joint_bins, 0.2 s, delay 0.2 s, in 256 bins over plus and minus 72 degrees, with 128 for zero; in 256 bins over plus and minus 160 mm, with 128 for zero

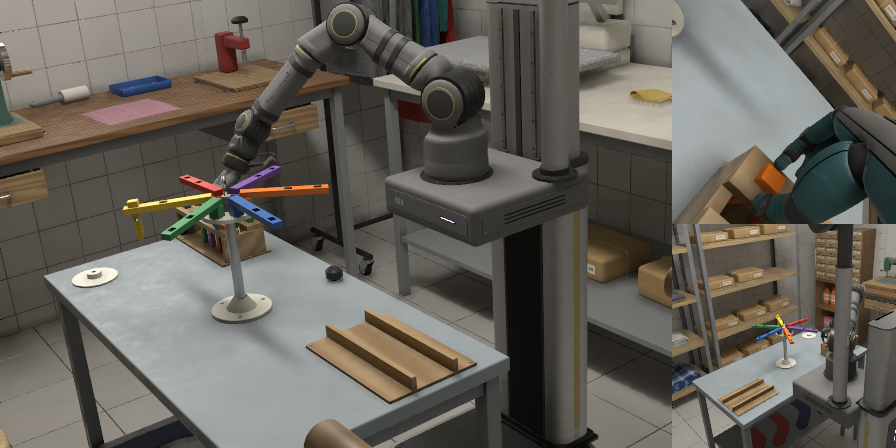R joints 68 50 20 91 38 26 -91, 436 -340 90, -1 0 -100, 100 2 -1, 14, tips 12 20 104, 13 58 105, 6 36 62. Torso joints 580. Base. Camera 1199 1418 775, -48 -81 -35, -84 54 -9

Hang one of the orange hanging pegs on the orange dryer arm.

128 128 128 128 128 128 128 25 128 131 128 128 124 128 128 128 128 128 128 128 128
